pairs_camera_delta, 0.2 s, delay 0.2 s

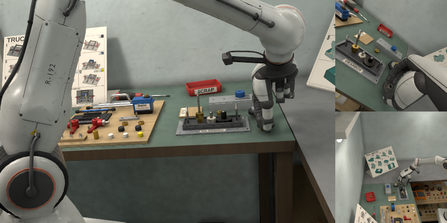R 257 24 947, 12 93 35, 12 -37 92, 35, tips 22 37 176, 34 93 178, 9 93 178, -14 58 85, -30 58 76. Base. Camera 400, -11 -93 -34

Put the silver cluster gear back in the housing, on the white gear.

position x=-6 y=-39 z=-13 rotation rx=+0.0 ry=+0.0 rz=-0.1 grip=-15 thumb thumb_x=+1 thumb_y=+10 thumb_z=-2 index index_x=-1 index_y=-5 index_z=-1 middle middle_x=+0 middle_y=-4 middle_z=-2 ring ring_x=-1 ring_y=+2 ring_z=-4 little little_x=+0 little_y=+1 little_z=-4 | base forward=+0 left=+0 turn_left=+0.0
